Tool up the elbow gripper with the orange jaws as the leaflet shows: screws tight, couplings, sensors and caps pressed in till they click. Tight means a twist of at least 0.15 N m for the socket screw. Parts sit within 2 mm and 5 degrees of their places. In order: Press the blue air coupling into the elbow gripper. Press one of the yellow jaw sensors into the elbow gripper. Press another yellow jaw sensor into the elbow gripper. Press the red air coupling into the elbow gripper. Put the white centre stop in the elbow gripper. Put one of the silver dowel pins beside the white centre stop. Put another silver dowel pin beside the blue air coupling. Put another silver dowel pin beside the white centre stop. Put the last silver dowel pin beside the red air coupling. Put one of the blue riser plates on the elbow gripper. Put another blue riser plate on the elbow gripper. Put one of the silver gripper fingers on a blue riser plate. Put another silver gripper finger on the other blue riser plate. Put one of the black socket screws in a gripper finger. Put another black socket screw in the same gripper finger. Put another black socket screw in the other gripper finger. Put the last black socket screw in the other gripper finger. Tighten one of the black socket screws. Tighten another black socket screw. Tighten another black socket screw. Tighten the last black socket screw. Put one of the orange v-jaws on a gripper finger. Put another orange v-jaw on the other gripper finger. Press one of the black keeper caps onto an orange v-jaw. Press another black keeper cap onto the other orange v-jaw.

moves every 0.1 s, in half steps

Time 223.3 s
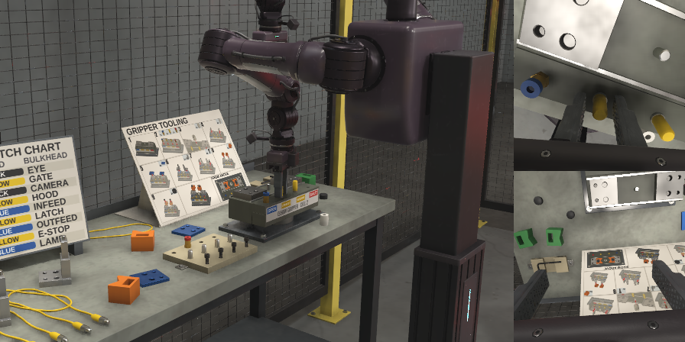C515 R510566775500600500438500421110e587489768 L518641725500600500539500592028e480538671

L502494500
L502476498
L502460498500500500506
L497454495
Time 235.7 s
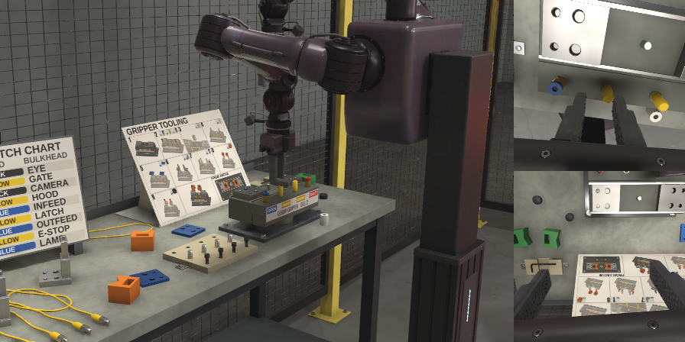C515 R513572772500600500448500414098e589490771 L513629721500600500553500585027e478529664

R538560466500444500460 L434504418500462500500e470504404
R537562464500436500461 L434504420500462500500
R537560464500432500500 L434506420500462500500
R536558466500430500500e505524522 L436508417498462500500
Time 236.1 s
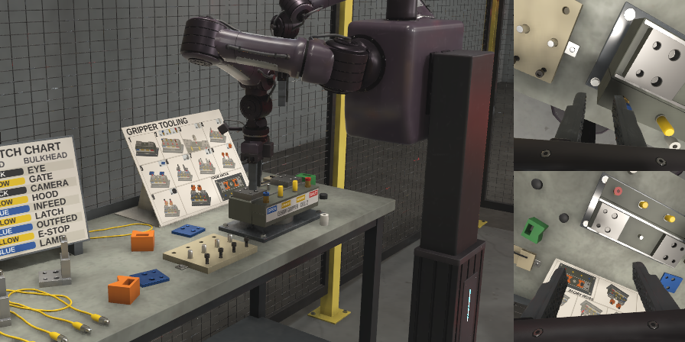C515 R521585765500600500493500400062e593492776 L498630703500600501526499597027e472530641

R534556468500430500500e500524520 L436508419498462500500
R535556470500428500500e497514513 L434510420500462500500
R535554470500426500500e493522518 L434512420500464500500
R535552470498426500500e494528520 L436516417498464500500
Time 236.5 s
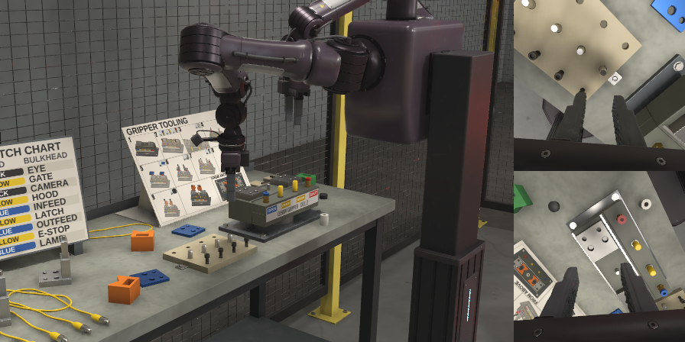C515 R528598758500600500547500412044e593497780 L483633685500600500497500600027e474533618

R533552473498426500500 L436520419498466500500
R531552473500424500500e486522509 L437522421500468500500
R531554473500424500500e482530512 L439530425500472502500
R531554473500426500500e480530512 L445536434500476502500
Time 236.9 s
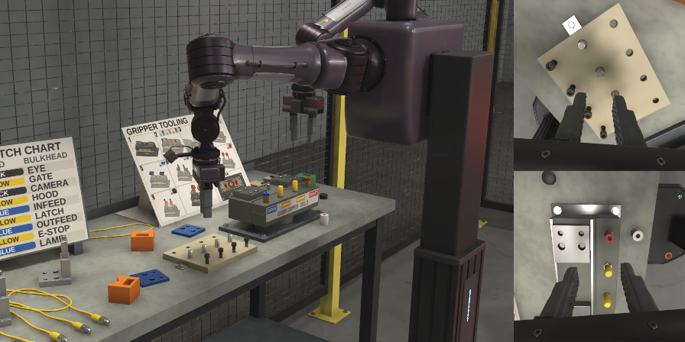C515 R535610751500600500588499453044e591502783 L469639668500600501472500596027e480537602

R532554475500426500500e481536516 L461540449498482500500e512522477
R532556475500426500500 L472542465498488500500
R532558475500426500500 L486536481
R532560475500428502500e473542510 L494526491500496502500e498516502
